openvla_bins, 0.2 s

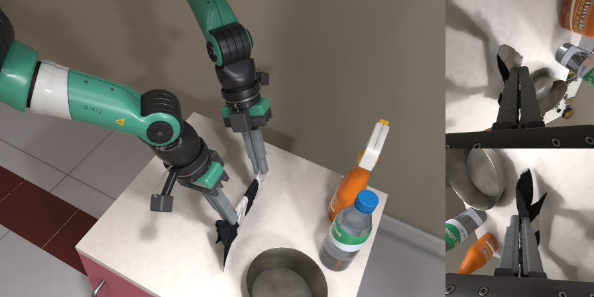R 11 118 713, 40 66 63, -74 -17 65, 2. L 73 37 792, 25 86 43, 88 -2 -48, 2. Base. Camera 1451, 7 -67 -74

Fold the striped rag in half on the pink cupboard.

128 128 128 128 128 128 7 128 128 128 128 128 128 7 128 128 128
